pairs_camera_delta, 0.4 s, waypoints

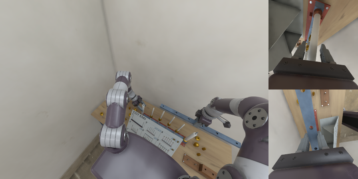R 415 222 617, -1 66 75, -55 62 -55, 30. L 86 175 895, 63 71 31, 47 -67 58, 50. Base. Camera 974, 0 -65 -76

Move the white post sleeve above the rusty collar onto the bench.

R: position x=-1 y=-2 z=-1 rotation rx=+0.0 ry=+0.1 rz=+0.0 grip=-30 | L: position x=+0 y=+0 z=+0 rotation rx=+0.0 ry=+0.0 rz=+0.0 grip=-34 | base forward=+0 left=+0 turn_left=+0.0
